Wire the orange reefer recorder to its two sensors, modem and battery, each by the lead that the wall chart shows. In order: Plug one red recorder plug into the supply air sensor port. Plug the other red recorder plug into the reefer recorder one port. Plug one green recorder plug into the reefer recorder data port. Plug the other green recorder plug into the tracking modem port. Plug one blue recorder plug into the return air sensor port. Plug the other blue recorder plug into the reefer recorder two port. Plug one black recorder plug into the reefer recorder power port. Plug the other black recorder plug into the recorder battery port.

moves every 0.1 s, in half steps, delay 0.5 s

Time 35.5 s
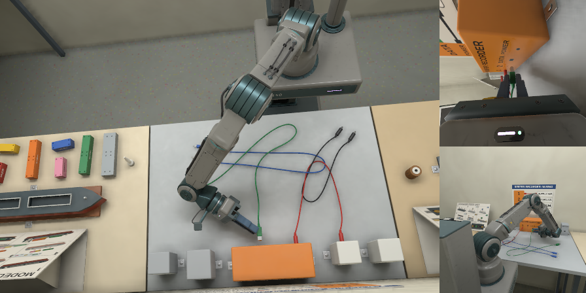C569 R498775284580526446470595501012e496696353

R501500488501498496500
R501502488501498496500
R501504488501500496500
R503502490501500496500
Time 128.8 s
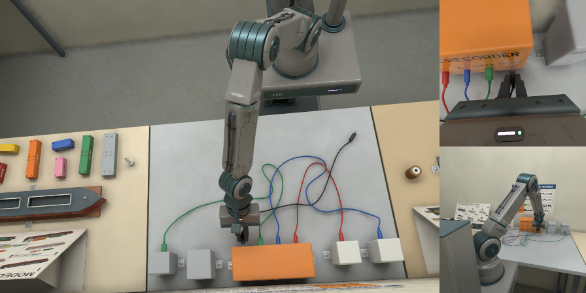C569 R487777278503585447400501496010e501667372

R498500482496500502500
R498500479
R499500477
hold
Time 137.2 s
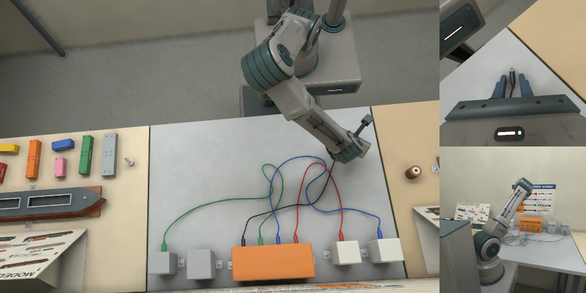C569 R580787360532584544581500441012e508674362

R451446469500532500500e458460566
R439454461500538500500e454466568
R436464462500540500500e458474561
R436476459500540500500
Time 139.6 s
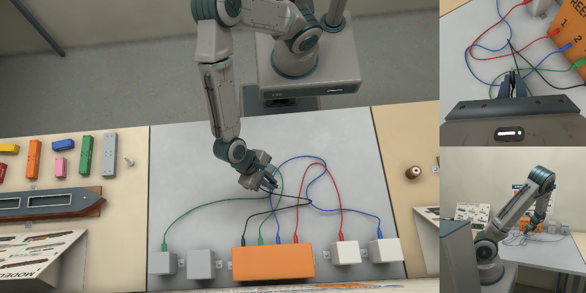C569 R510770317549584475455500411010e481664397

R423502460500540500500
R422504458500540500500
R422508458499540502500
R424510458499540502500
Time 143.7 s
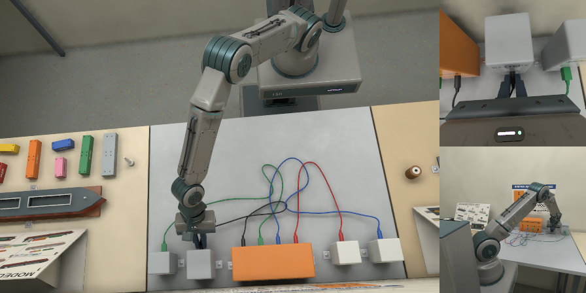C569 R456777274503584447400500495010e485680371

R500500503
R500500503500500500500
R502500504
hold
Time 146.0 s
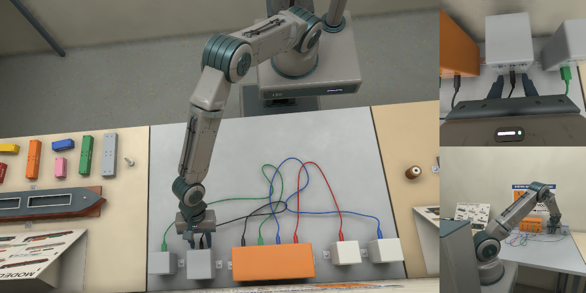C569 R456776274502584446400499495039e485679372

R496442588498498499500
R496444588497500498500
R497452576e516460570
R498462560
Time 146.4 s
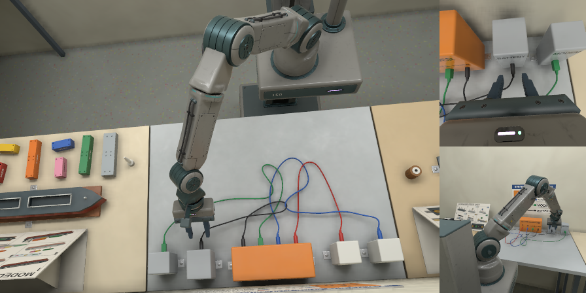C569 R455766283502584445400499495039e487669381

R500474542
R499482526
R498492513
R499498504
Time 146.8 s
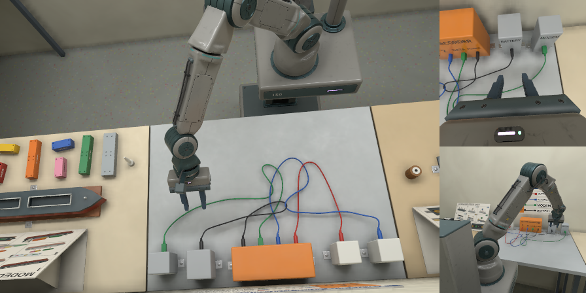C569 R454754301503582443400500495039e490657398

hold
hold
hold
hold
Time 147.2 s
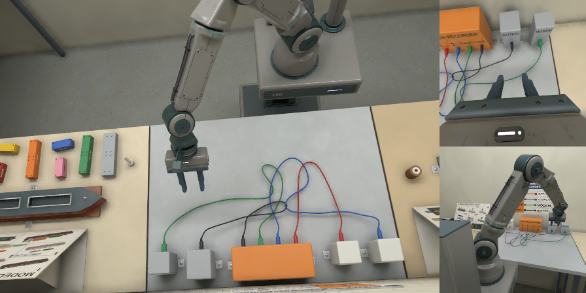C569 R454747311503582443400500495039e493652406

hold
hold
hold
hold
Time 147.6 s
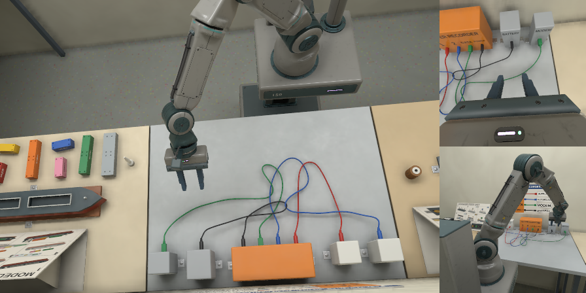C569 R454747312503582443400500495039e493652406

hold
hold
hold
hold
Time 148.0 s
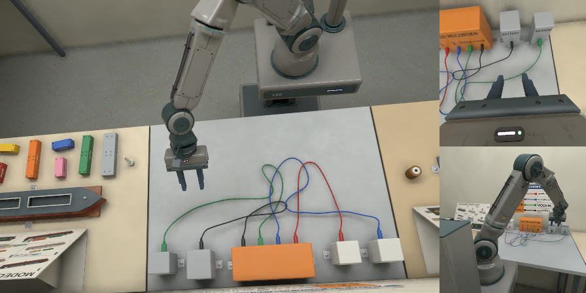C569 R454747312503582443400500495039e493652406

done
